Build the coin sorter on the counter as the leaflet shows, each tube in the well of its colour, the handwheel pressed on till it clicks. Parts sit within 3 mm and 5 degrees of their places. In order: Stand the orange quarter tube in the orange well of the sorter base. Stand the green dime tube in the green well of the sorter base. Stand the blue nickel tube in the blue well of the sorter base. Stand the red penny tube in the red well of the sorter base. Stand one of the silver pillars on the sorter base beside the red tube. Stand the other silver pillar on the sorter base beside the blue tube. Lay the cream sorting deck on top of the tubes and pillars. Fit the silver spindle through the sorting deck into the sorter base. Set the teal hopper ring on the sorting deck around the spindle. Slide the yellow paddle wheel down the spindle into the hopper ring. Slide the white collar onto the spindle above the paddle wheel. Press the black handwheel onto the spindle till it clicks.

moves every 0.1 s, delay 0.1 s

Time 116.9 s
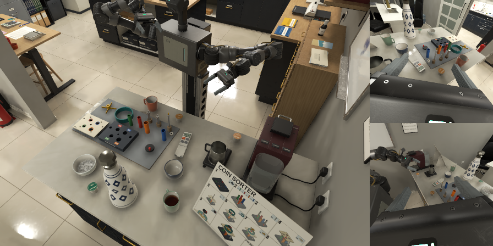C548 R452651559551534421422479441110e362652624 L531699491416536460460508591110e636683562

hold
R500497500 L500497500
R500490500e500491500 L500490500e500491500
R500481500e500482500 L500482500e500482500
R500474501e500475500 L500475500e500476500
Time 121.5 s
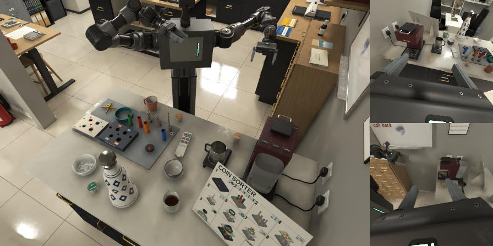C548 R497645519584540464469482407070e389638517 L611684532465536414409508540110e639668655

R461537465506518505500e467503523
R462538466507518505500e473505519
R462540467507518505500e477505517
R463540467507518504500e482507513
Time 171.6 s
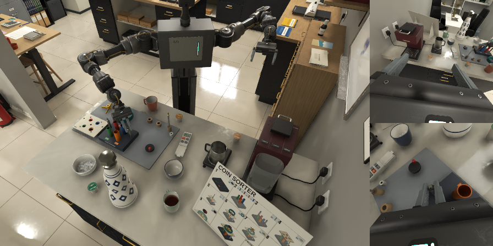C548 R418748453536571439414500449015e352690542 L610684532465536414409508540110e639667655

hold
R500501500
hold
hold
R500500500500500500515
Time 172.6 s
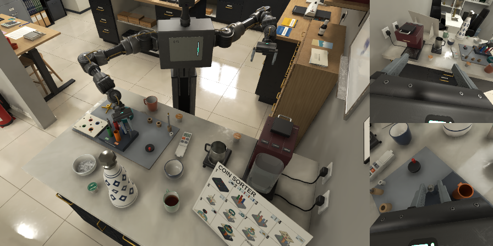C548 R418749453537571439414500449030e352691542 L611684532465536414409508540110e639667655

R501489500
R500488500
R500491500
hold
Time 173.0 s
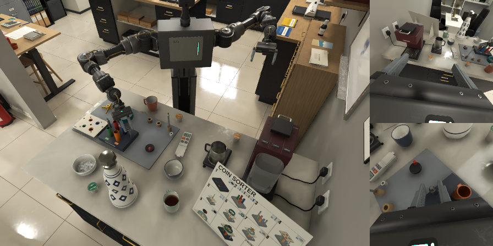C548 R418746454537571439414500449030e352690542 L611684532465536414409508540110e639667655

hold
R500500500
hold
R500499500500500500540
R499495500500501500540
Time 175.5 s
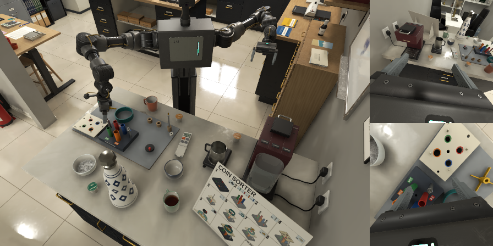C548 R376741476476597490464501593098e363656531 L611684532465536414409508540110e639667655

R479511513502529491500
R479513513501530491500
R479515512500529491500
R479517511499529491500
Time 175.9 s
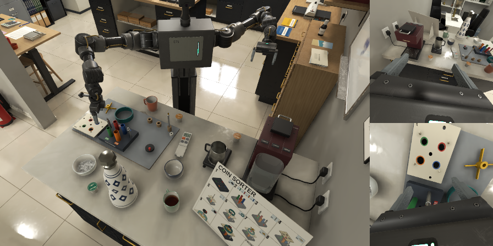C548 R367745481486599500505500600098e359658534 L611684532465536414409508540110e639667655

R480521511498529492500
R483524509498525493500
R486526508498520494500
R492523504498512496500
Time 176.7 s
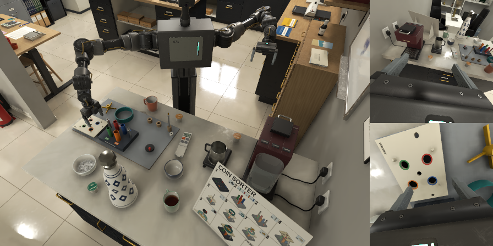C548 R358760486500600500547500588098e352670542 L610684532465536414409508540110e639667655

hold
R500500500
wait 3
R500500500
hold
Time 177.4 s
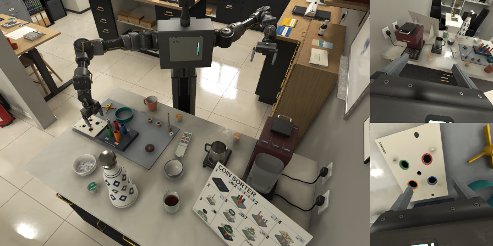C548 R358760486500600500547500588098e352670542 L611684532465536414409508540110e639667655

hold
R500506499500501500500
R500512499
R500516499
R500515500
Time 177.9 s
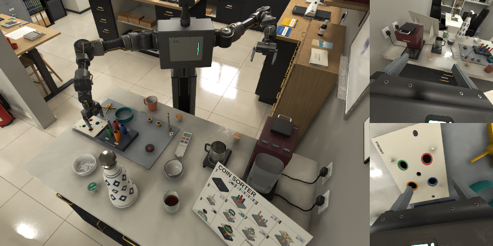C548 R358763485500600500548500588098e352671542 L611684532465536414409508540110e639667655

R500512500
R500508500
R500504500
hold
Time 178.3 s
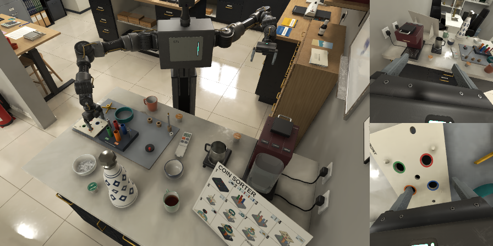C548 R358767485500600500548500588098e353673541 L610684532465536414409508540110e639667655

hold
hold
R500500500500500500460
R500500500500500500460
R500500500500500500460
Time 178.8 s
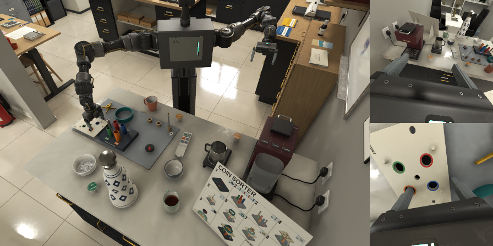C548 R358768485500600500548500588087e353673541 L611684532465536414409508540110e639667655

R500500500500500500490
R500495500500500500490
R500488500500500500490
R500473499
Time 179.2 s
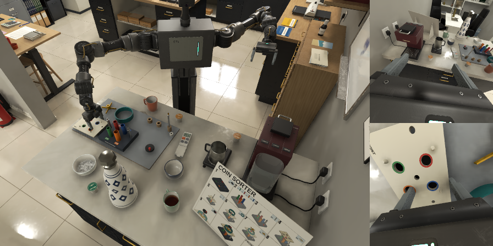C548 R358767485500600500548500588084e353673541 L610684532465536414409508540110e639667655

R500458500
R503446499
R506443498e503475502
R516447492e509471494
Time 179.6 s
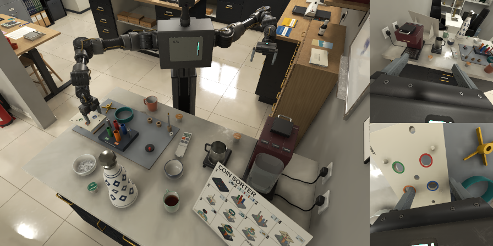C548 R358750485501600500548500588084e352668543 L610684532465536414409508540110e639667655

R530456486e516467486
R542467481e522469478
R550476477e526474474
R554483475500501500500e530476471
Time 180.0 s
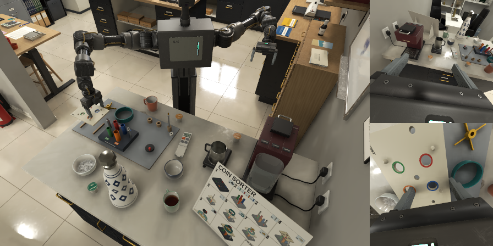C548 R371734479500600500548500588084e357656539 L610684532465536414409508540110e639667655

R554490475e533481469
R553496476e533488469
R554503476e534495468
R548509478
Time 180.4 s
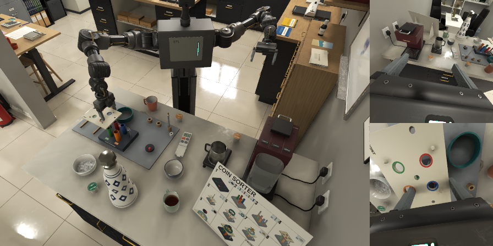C548 R392731469500600500549500587084e370649527 L611684532465536414409508540110e639667655

R539515483
R526517488
R512515495
R502510499
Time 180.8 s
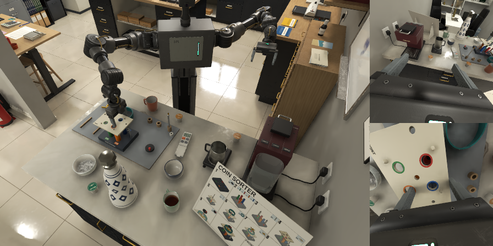C548 R406737463500600500549500587084e380650517 L611684531465537414409508540110e639667655

R499505501
hold
hold
hold
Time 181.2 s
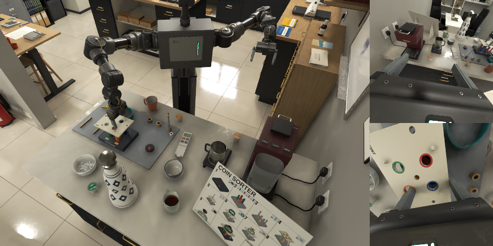C548 R406739463501600500549500587084e380652516 L610684532465536414409508540110e639667655

hold
hold
hold
hold
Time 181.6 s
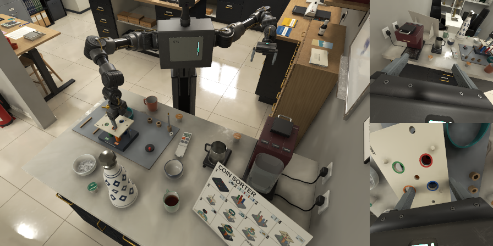C548 R406739463500600500549500587084e380652516 L611684532465536414409508540110e639667655

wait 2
R500501501
R500503501500500501500
R500505501
R500506501
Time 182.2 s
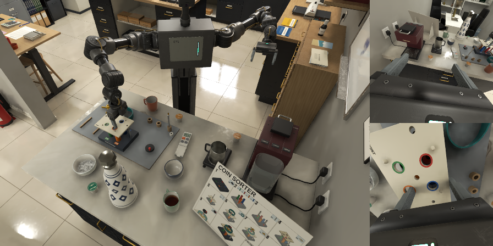C548 R406740463500600500549500587084e380653516 L611684532465536414409508540110e639667655

R500506500
R500505500
R500504500
R500505501
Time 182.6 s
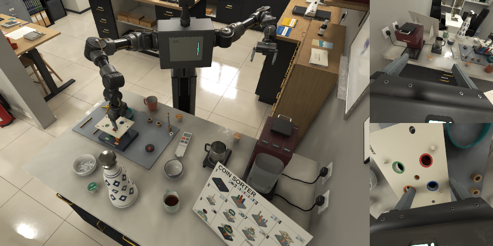C548 R407742463500600500549500587084e380654515 L611684532465536414409508540110e639667655

R499507500
R499508500
R499508500
R500500500500500500500
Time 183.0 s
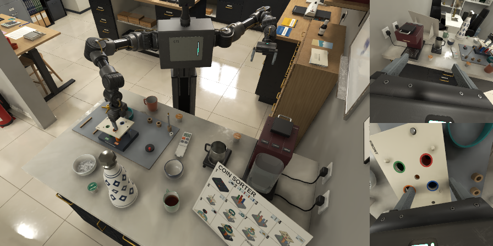C548 R407743463501600499549501587084e380655515 L611684532465536414409508540110e639667655

hold
R499500499501500501500
hold
hold
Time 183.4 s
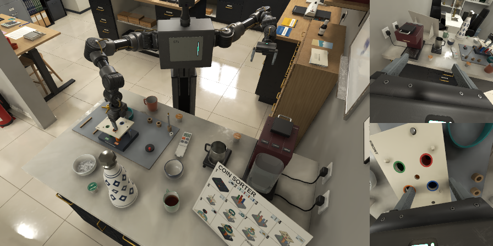C548 R406743463500600500549500587084e380655515 L610684532465536414409508540110e639667655

hold
R500494501
R500490499
R500488499
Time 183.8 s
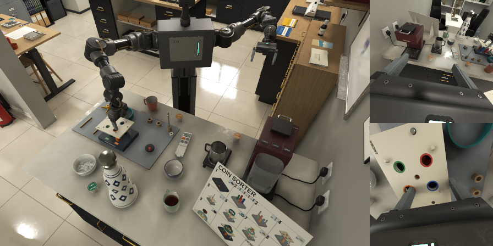C548 R407743463500600500549500587084e380655515 L611684532465536414409508540110e639667655

R500490499
R500493500
hold
hold
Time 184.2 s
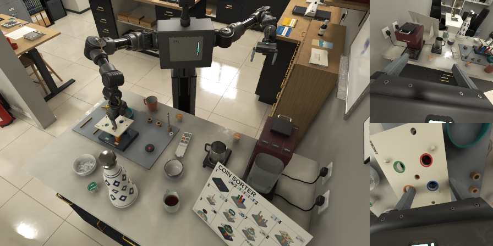C548 R407739463500600500549500587084e380653516 L611684532465536414409508540110e639667655

hold
R500501500501500502500
R500503501502500504500
R501504501503500506500
R501504500502500505500
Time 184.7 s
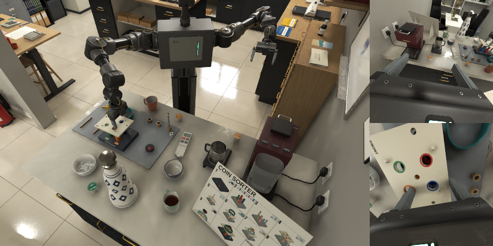C548 R406740463498600501549500587084e382653514 L610684532465536414409508540110e639667655

R500504500
R499505501
R499505501
R500504501
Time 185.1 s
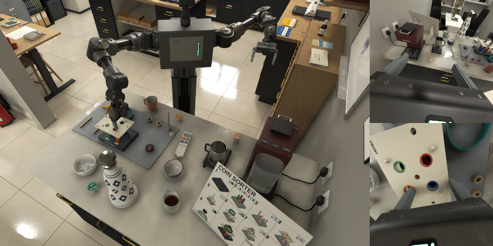C548 R407742463493600503549501587084e385653512 L611684531465536414409508540110e639667655

R500504500
R501504500
R500504500
R500504500
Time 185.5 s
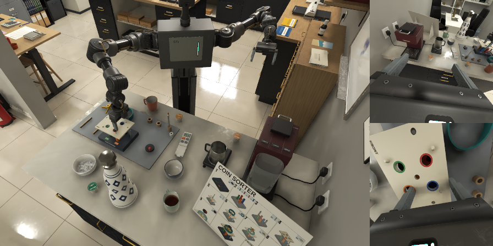C548 R407744463494600503549501587084e384654512 L611684532465536414409508540110e639667655

R500504500
R500503500
hold
hold
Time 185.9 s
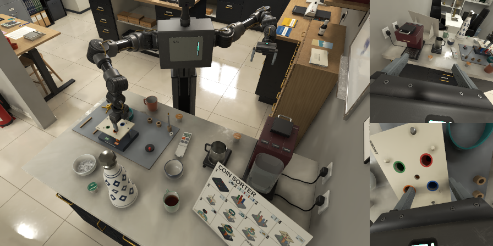C548 R407745463494600503549501587084e384655512 L610684532465536414409508540110e639667655

hold
R499501500500500500514
hold
R500501500
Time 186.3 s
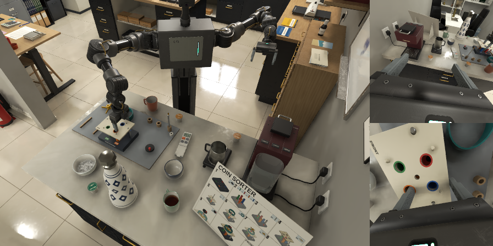C548 R406745463494600503549501587094e384656512 L611684532465536414409508540110e639667655

hold
hold
R500494500
R501487500
R501485500
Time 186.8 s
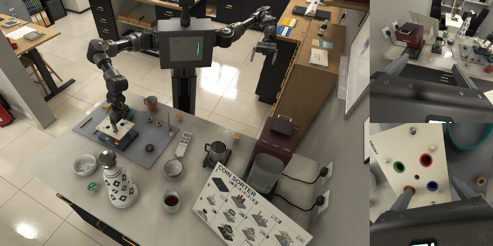C548 R407745463494600503549501587098e384655512 L611684532465536414409508540110e639667655

R501488500
R500493500
hold
hold
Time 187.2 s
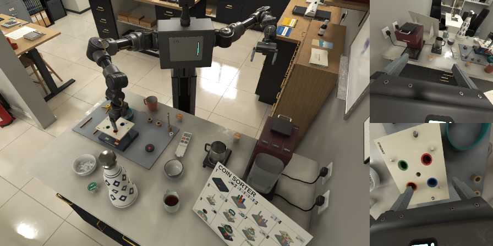C548 R407740463494600503549501587098e384653513 L611684532465536414409508540110e639667655

hold
R503496501501496501460
R508492503501490502460
R515488504502482505460e516485496
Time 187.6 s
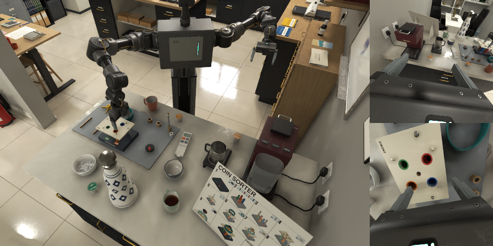C548 R407739463493600503546500589093e385652512 L610684532465536414409508540110e639667655

R520488505502475507460e523481494
R524488506502470508460
R526489506502469509467
R525490505501468509500
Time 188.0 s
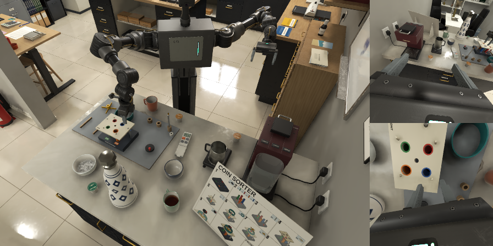C548 R416735465483599501512501599036e392646511 L611684532465536414409508540110e639667655

R525491504500468509500
R525491504498468508500
R526491504497469508500e524480501
R527492503497469508500e526475504
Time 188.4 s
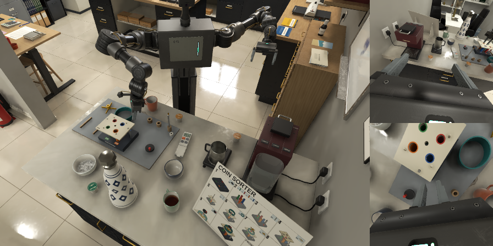C548 R426731467473596490468501595024e402640509 L611684532465536414409508540110e639667655

R527492503496468508500e525478504
R528492503495469507500e516484504
R528493503494469506500e512489503
R528494503494468505500e507495501
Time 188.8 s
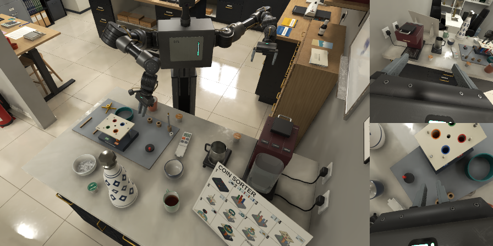C548 R437728468471591472431500573024e411632510 L611684532465536414409508540110e639667655

R528494503493468505500
R530494503493468504500
R531494503492469503500
R532494503492468502500
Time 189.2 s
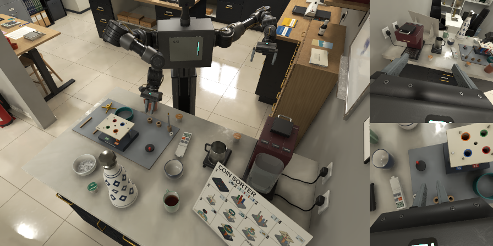C548 R448725469482586453407500536024e413630511 L611684532465536414409508540110e639667655

R531495504491468501500
R531497505491468500500
R531498505491469499500e481511499
R532499505492469499500e475516499
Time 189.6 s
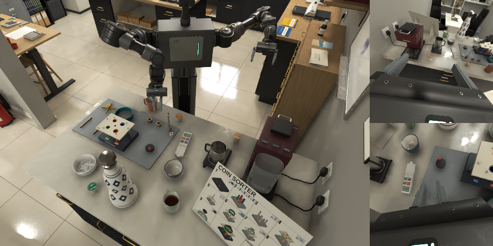C548 R461724471504579439400500493024e410631511 L611684532465536414409508540110e639667655

R531500505492470498500e469523498
R527504505493474497500
R520507505495479497500
R512510503497487498500
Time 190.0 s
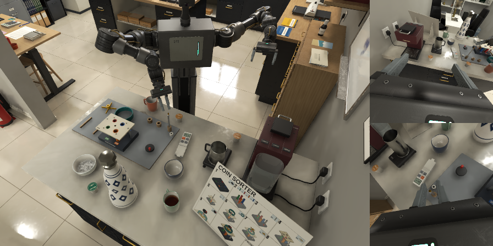C548 R473724473530572438410499456024e401639510 L611684532465536414409508540110e639667655

R506510501499494499500
R502507500500498499500
hold
hold
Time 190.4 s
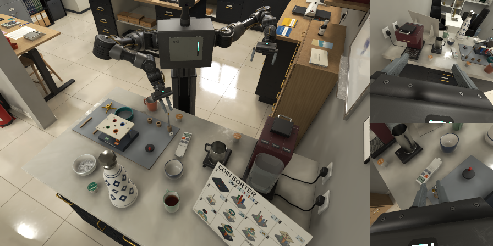C548 R475728473536571440414500448024e396647509 L611684532465536414409508540110e639667655

hold
hold
hold
R500508500
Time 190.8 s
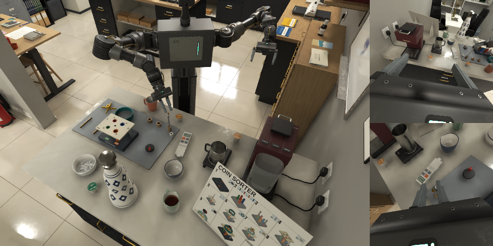C548 R475728473536571440414500448024e395647509 L610684532465536414409508540110e639667655

R499517501
R499526501
R499529500
R499525500e500521494
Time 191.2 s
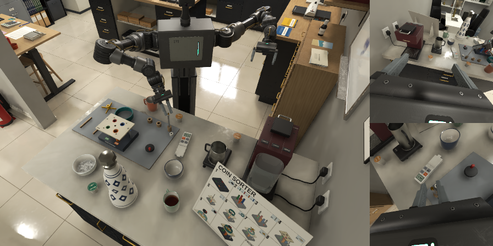C548 R475735473536571440414500448024e395652507 L611684532465536414409508540110e639667655

R499516500
R500507500
hold
hold
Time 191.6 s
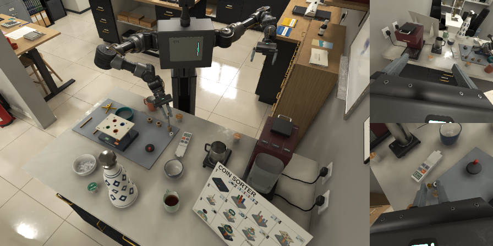C548 R475741473536571440414500448024e395659505 L611684532465536414409508540110e639667655

hold
R500500500500500500476
hold
hold
hold
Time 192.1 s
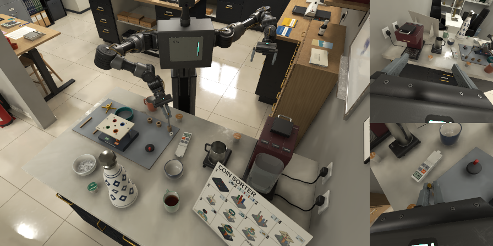C548 R475741473536571440414500448010e395659505 L611684532465536414409508540110e639667655

R500498500
R500493500
R500485500
R500477501
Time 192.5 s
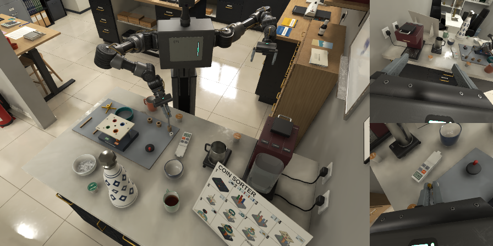C548 R475739473536571440414500448009e395658505 L611684532465536414409508540110e639667655

R500472501
R498473500
R494476499500501500500
R481477496500504500500e486480515
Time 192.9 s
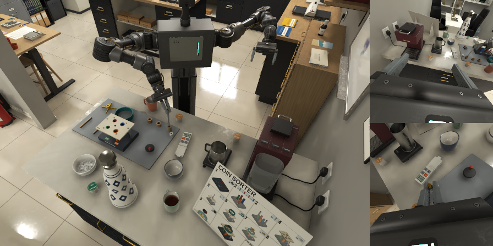C548 R474729473536571440414500448009e394650508 L611684532465536414409508540110e639667655

R467476493500507500500e476480522
R456475491500508500500
R451476491500509500500
R448476490500510500500
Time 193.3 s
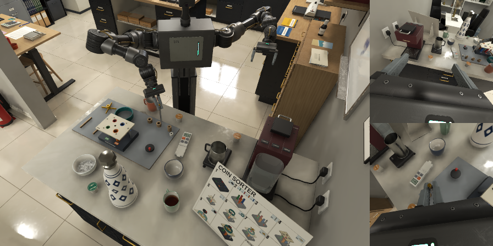C548 R461720471531571437410500456009e385643516 L611684532465536414409508540110e639667655

R447477489500511500500
R448479489500511501500e467498532
R447480488500511501500e470499532
R446481489500511500500e473503531
